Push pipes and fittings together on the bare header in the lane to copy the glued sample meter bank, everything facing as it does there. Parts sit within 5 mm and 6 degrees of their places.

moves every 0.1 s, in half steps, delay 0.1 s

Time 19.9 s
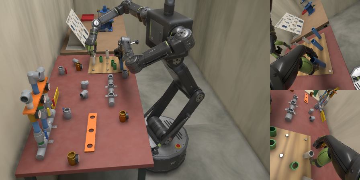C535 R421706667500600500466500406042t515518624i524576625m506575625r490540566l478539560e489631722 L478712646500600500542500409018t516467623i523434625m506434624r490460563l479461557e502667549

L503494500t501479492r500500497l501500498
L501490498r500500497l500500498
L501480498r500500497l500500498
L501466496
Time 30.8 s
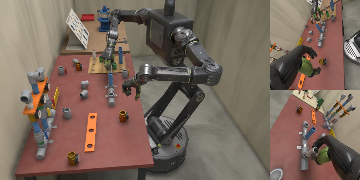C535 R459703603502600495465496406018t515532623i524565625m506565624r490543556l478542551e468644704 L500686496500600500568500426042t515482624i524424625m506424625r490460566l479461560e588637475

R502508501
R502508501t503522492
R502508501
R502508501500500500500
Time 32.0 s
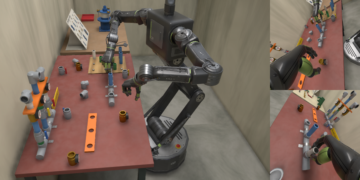C535 R459709604502600495465496406018t516532623i524565625m506564624r490543556l478542551e468647703 L500686496499600500568500426042t515482624i524424625m506424625r490460566l479461560e588637475

Ri498486496
Ri498486495m500489495
hold
hold
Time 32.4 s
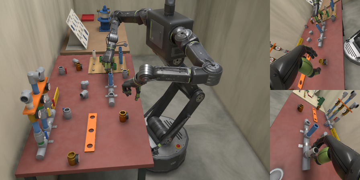C535 R459709604502600496465496406018t516532623i524565625m506564624r490543556l478542551e468647703 L500686496500600500568500426042t515482624i524424625m506424625r490460566l479461560e588637475

hold
L502498504t500502500i500498500m500498500
R502500501t501520493i498489497m500492497 L500500516t500508500i500493500m500493500
Rt500514496i499493498m500494498 L498502532
Rt500505499i500497500m500498500 L496506560
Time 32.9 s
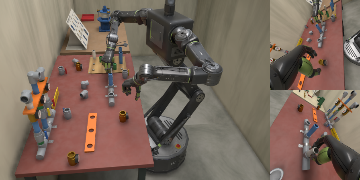C535 R459709603502600496465496406018t516532624i523565625m506564624r490543556l478542551e468647703 L500686498500600500568500426050t515486624i524420625m506420625r490460566l479461560e588637475

Rt500499500i500501500m500501500 L493512583
R500498503t500497500i500503500m500503500 L492514598
Rt500500499i500500499m500500499 L492514605
R502496501t500499500i500501500m500501500 L490514607
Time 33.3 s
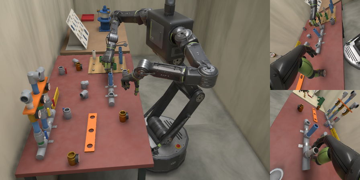C535 R459709604502600496465496406023t516529624i524567625m506567624r490543556l478542551e468647703 L497689516500600499568500426057t515489624i524418625m506417625r490460566l479461560e584640474

R502494501t500493500i500506500m500506500r500500501l500500501 L492514605
R502482501t500488501i500511501m500510501r500498504l501498503 L492514605
R498470503i500508500m500507500r500499503l501498505 L492516605e426536511
R479458507502500504500t500494500i500503500m500504500r500498506l500499503 L492516605
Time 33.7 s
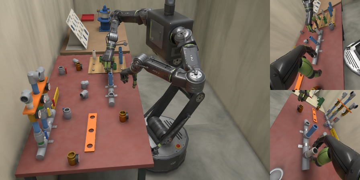C535 R459707604502600495465496406038t516521624i524575625m506574625r490542558l478541553e468646703 L495693539500600499567500426057t515489624i524418625m506417625r490460566l479461560e572647475

R456454514503500505500t500495500i500503500m500504500r500500504l500500502 L493516603
R428468520504500508500t500493500i500506500m500508501r500500504l500500502 L493516603
R408488524504502511500i500506500r500500502 L492516605
R398500527506502512500r500500502l500500502 L490516604
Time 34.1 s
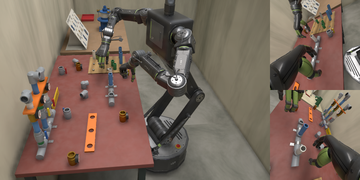C535 R447699607497600498465497406052t515514624i524580625m506580625r490541563l478540556e468641705 L492697561500600499568500426057t515489624i524418625m506417625r490460566l479461560e553657480

R398504527506502512500r500500502 L491516602501498498500
R399506528506502512500r500500502l500500502 L491518602
R399508528506502512500l501500501 L493518603502500501500
R401508526506502515500r500499501 L494518602e433534582
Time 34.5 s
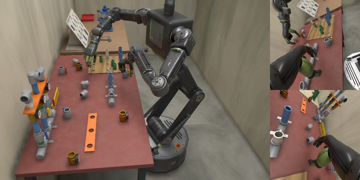C535 R424701613489599502464498407057t515511624i524582625m506583626r490541566l478540559e467641704 L489701584501600500568499427057t515489624i524418625m506417625r490460566l479461560e534668495

R401508526506502515500l501499501 L492520601
R402510525506502512500 L492520598
R399510525506502512500e478502470 L493520596
R399512525506500515500 L494520582
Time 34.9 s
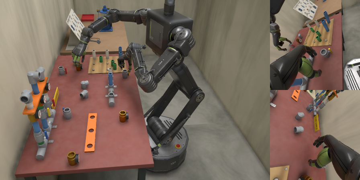C535 R401704619481598507463499407057t515511624i524582625m506583626r490540566l479539560e463642699 L487706606500600500568500427057t515489624i524418625m506417625r490460566l479461560e521676514

R400512524506500515500 L497520566
R403516523507502513500 L500516543
R408518524507502513500 L502510524
R420520521506502512500 L501506508
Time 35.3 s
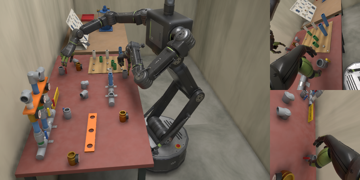C535 R378707625472595511462500407057t515511624i524582625m506583626r490540566l479539560e458644689 L485711619500600500568500427057t515489624i524418625m506417625r490460566l479461560e516680527

R434520517504502511500
R457516510 L503498500
R481512505502500504500
R495506503
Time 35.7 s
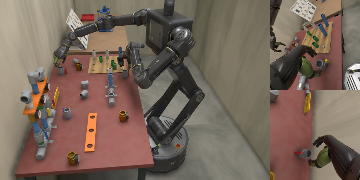C535 R365712629467593514462500408057t515511624i524582625m506583626r490540566l479539560e454649679 L485711620500600500568500427057t515489624i524418625m506417625r490460566l479461560e516680529

hold
hold
R504498498
hold
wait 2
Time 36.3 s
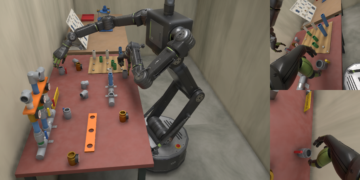C535 R365713629466593514462500408057t515511624i524582625m506583626r490540566l479539560e454650678 L485711620500600500568500427057t515489624i524418625m506417625r490460566l479461560e516680529

hold
hold
R505494497 L502498497
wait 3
L502508497
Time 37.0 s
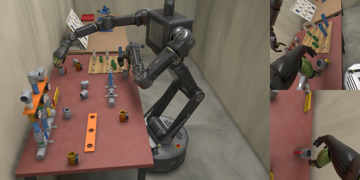C535 R365712629466593514462500408057t515511624i524582625m506583626r490540566l479539560e454649678 L485711620500600500568500427057t515489624i524418625m506417625r490460566l479461560e516680528

L502518497
L502532497
L501540498
L503540500
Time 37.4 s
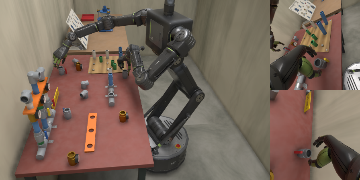C535 R365712629466593514462500408057t515511624i524582625m506583626r490540566l479539560e454649678 L485717619500600500568500427057t515489624i524418625m506417625r490460566l479461560e518682528

L503534500500500500500t500498500
L503522500t500493500i500503500m500503500l500500499
L503512500t500497500i500502500l500499500
L503504500t500492500i500504500m500504499l500500499
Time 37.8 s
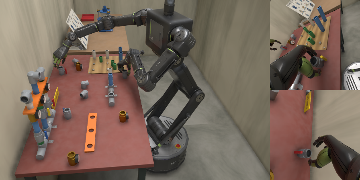C535 R365712629466593514462500408057t515511624i524582625m506583626r490540566l479539560e454650678 L485723619500600500568500427052t515486624i524419625m506418625r490460566l479461559e520685528

Lt500502500i500500501m500501500l501500500
hold
Li500499500
Lm500499500
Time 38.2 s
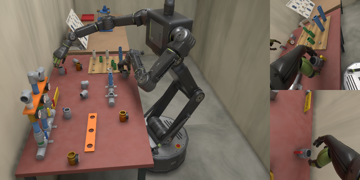C535 R365712629466593514462500408057t515511624i524582625m506583626r490540566l479539560e454650678 L485724619500600500568500427051t515486624i524420626m506420625r490460566l479461559e521685528

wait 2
L500500500t500497500i500502500m500502500
L499500502t501489500i499505500m500505500r500500499l500500499
Lt500494500i500503500m500502500r499500500l499500500
L503498500t501481497i499510499m500509498r500500498l500500499
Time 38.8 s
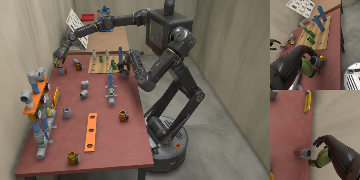C535 R365712629466593514462500408057t515511624i524582625m506583626r490540566l479539560e454650678 L485724620500600500568500427044t515481624i523423625m506423625r490460565l479461559e521685528

Lt500503500i500501500m500501500r500500501l500500501
Lt500503500m500499500
Lt500499500i500501500m500500501r500500501
Lt500492499i500504499m500504499r500500497l500499498
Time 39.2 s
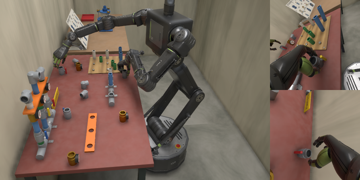C535 R365712629466593514462500408057t515511624i524582625m506583626r490540566l479539560e454650678 L485724620500600500568500427041t515480624i523425625m506424625r490460566l479461560e521685528

Lt501485498i500507499m500507499l501500497
Lt501481495i499510498m500509497l501500497
L503496500t502474492i499514497m500513496r500500497l501499498
Lt503472490i498515496m500514495l501500498
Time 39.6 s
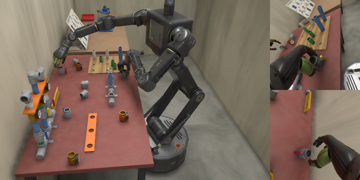C535 R365712629466593514462500408057t515511624i524582625m506583626r490540566l479539560e454650678 L485724620500600500568500427034t515475624i524427625m506426625r490460563l479461557e521685528

L503494500t503468488i498518496m500517495r500500497l500500498
L503492500r500500497l500500498
L501480498t503468488i498519496m499518495l500500498
L500464497500502500500t503470489i498517496m499516495r500499497l500499498e482480496
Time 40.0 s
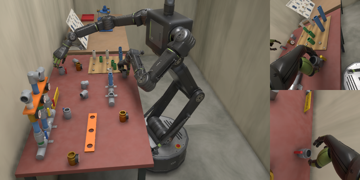C535 R365712629466593514462500408057t515511624i524582625m506583626r490540566l479539560e454650678 L485723620500600500568500427033t515475624i524427625m506426625r490460559l479460554e520685528

L497440488500510500500t503473491i498515496m499514495l500499498e471464485
L490420474500518500500t502477493i499512497m500512496e468450470
L480414454503524500500t502481495i499511498m500510497r499499499l500499499
L472420438503530500500t502483495i499509498m500509497l500499499
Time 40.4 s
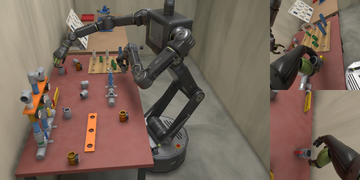C535 R365712629466593514462500408057t515511624i524582625m506583626r490540566l479539560e454650678 L483709616500600500561500421033t515475624i524428625m506427625r490459557l478459552e516678525

R504496498 L467428426503530500500t502484496m500508498r500499499
L465432422502530501500t501485496i499508498m500507498r500498499
L462438419500530500500t501482495i499510498m500508498
L460442418501530498500t502479494i499511498m500510497
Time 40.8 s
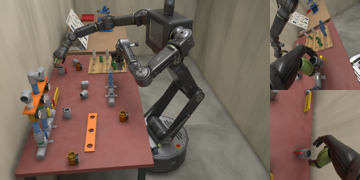C535 R365712629466593514462500408057t515511624i524582625m506583626r490540566l479539560e454649678 L476694600500600501541501409034t516476624i523428625m506427625r490457556l478458551e514664511

R503496500 L460446415501530498500t502477494i499512498
L460452415503530500500t502476493i499512497m500511496
L465462425503526500500t502477493m500511497
L472476438500520500500t502478494
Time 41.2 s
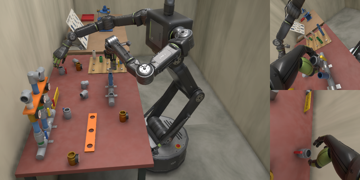C535 R365712629466593514462500408057t515511624i524582625m506583626r490540566l479539560e454649678 L466683582501600503520503402033t515476624i524428625m506427625r490457556l478458551e516655502

L482490458500514500500
L491500475500508500500
L499502489500504500500t502479494i498511498m500510497
hold
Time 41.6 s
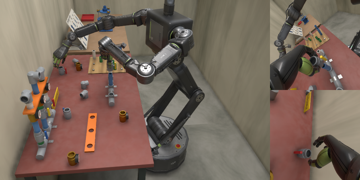C535 R365712629466593514462500408057t515511624i524582625m506583626r490540566l479539560e454649678 L463682574502600503511503401033t515476624i524428625m506427625r490457556l478458551e516653501

Lt501480494i499510498m500509497
L503498500i499510498
hold
Lt502480495
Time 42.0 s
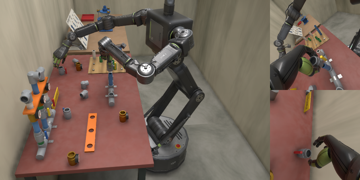C535 R365712629466593514462500408057t515511624i524582625m506583626r490540566l479539560e454649678 L463682574502600503511503401034t515476624i524428625m506427625r490457556l478458551e516654501

hold
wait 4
R503500500
R504504501500502500500
R506506502 L503500500
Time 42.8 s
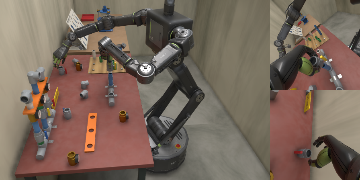C535 R365713629466593514462500408057t515511624i524582625m506583626r490540566l479539560e454649678 L463682574502600503511503401034t515476624i524428625m506427625r490457556l478458551e516653501

R506506502500502503500 L504504498498498499500
R504508501500502503500 L504508498
R503508502 L504510498498498499500
R504508501500502500500 L502510497498496499500
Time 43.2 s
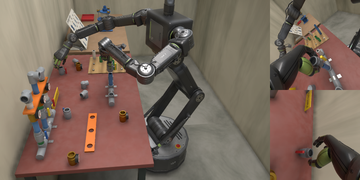C535 R365715629465593515460500408057t515511624i524582625m506583626r490540566l479539560e454650678 L463684574503600502512502401034t515476624i524428625m506427625r490457556l478458551e517654501

R506508502 L501508498
R506508502 L503508500499496502500t502481495m500508498
R504506501 L504510501498496499500
R504506498 L504510498498498499500
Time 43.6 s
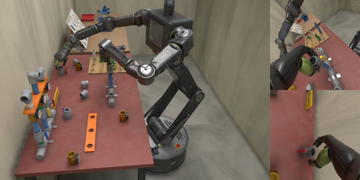C535 R366718630466593515460500409057t515511624i524582625m506583626r490540566l479539560e455652678 L463686574503600501515501401034t515476624i524428625m506427625r490457556l478458551e517655501

R502506497 L504508498
R503508500t500504500i500498500m500498500 L504508498
R503508500t500511499i500495500m500495499r500500498l500501498 L503508500
R503508500t500505500i500497500m500497499r500500499l500501500 L503508500
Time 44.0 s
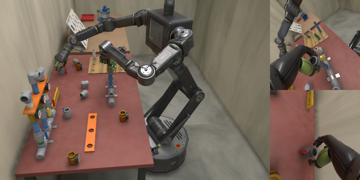C535 R366720630465593515460500409054t515513624i524581625m506582626r490540566l479539560e455653677 L463689574504600501515500401034t515476624i524428625m506427625r490457556l478458551e518656501

R504506498t501517497i499491499m500491498r500501498l500500498 L503508500
R504506498t500503500i500497500m500498500r500500501l500500501 L503508500
R503506500t499496501i500500501m500500501 L503506500
R503508500t499490501 L503506500
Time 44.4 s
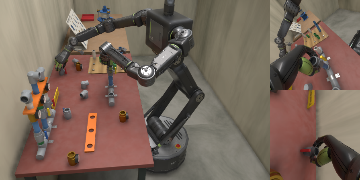C535 R366722630465593515460500409038t515523623i523576625m506575624r490540565l478539559e455654676 L463691574504600501515500401034t515476624i524428625m506427625r490457556l478458551e518657501

R503508500i500502500 L501506498
R504506498t500498500 L501508498
L504508498
L504506498
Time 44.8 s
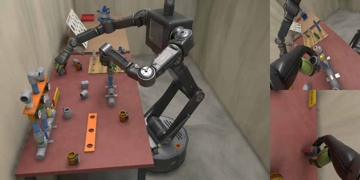C535 R366724630466593515460500409048t515515624i524578625m506578625r490540566l478539559e455655675 L463692574503600501515500401034t515476624i524428625m506427625r490457556l478458551e518658501

L503496500t502480495m500509498
hold
L501498498
Ri500499500
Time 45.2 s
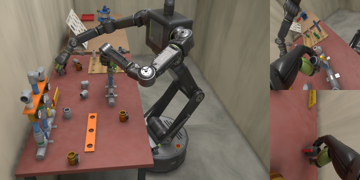C535 R366724630466593515460500409048t515516624i524578625m506578625r490540566l478539559e455656675 L463692574504600501515500401034t515476624i524428625m506427625r490457556l478458551e518658501

hold
hold
R502494497i500501500 L504500498t501490498i499505499m500505499
R499494494t500501500i500499500m500499500 Lt500499500i500501500m500501500
Rt501506500i500497500m500497500r500500499 Lt500502500i500498500m500498500
